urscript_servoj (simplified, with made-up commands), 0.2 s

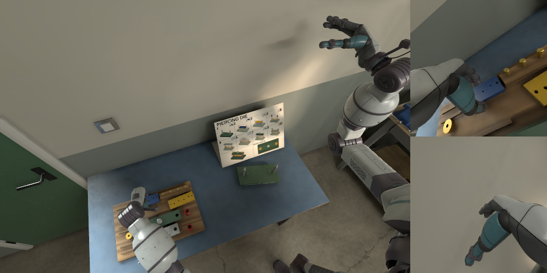R joints 65 39 15 128 23 -91 100, 621 -470 741, 93 36 0, 36 -93 6, 119, tips 21 -14 152, 30 130 154, 6 130 155. L joints 60 26 -19 62 48 -65 -25, 902 336 34, 2 -1 -100, -90 44 -3, 45, tips 22 -24 153, 33 -89 154, 9 -90 153. Torso joints 529. Base. Camera 418 318 1156, 41 -37 -83, -71 -71 -3
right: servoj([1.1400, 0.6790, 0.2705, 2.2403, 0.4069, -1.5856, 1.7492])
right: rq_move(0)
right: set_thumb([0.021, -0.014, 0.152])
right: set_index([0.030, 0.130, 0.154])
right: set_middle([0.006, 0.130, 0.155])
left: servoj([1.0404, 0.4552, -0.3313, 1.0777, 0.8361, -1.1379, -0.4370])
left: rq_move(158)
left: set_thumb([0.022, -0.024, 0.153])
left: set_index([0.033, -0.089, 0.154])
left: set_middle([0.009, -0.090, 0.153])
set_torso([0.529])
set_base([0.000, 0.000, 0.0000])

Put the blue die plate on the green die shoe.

left: servoj([1.0513, 0.4528, -0.3390, 1.0701, 0.8220, -1.1506, -0.4217])
left: rq_move(127)
left: set_thumb([0.021, -0.019, 0.153])
left: set_index([0.034, -0.099, 0.156])
left: set_middle([0.009, -0.100, 0.156])
set_base([0.000, 0.000, 0.0003])
